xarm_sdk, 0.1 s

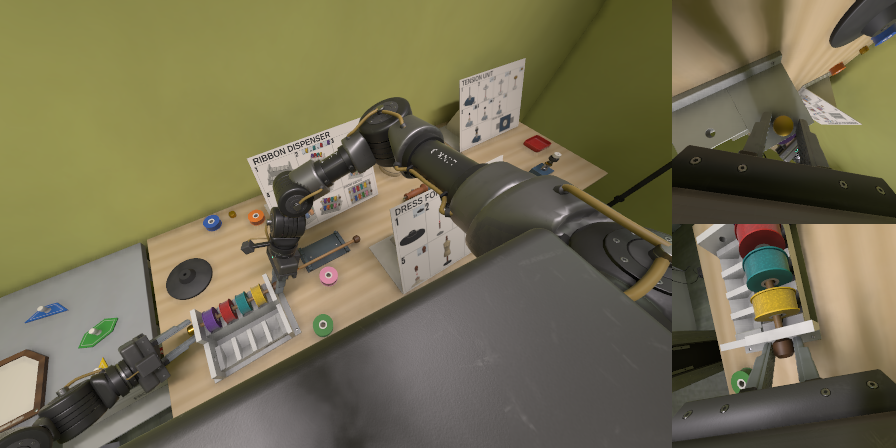R 396 13 94, -26 39 -89, 97 6 -26, 26. L 378 252 89, 40 -83 -40, 76 6 64, 34. Base. Camera 114 -31 737, 51 -25 -83, -44 -90 0
right.set_servo_cartesian([396.1, 12.9, 94.3, -163.9, -22.8, 86.9])
right.set_gripper_position(198)
left.set_servo_cartesian([378.0, 252.2, 89.5, 121.7, 41.0, 47.6])
left.set_gripper_position(264)
base.move(0.0, 0.0, 0.0)

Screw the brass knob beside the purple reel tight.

right.set_servo_cartesian([396.6, 12.5, 94.5, -163.9, -22.8, 87.0])
right.set_gripper_position(93)
left.set_servo_cartesian([378.1, 252.9, 89.8, 163.0, 57.1, 79.3])
base.move(0.0, 0.1, 0.0)
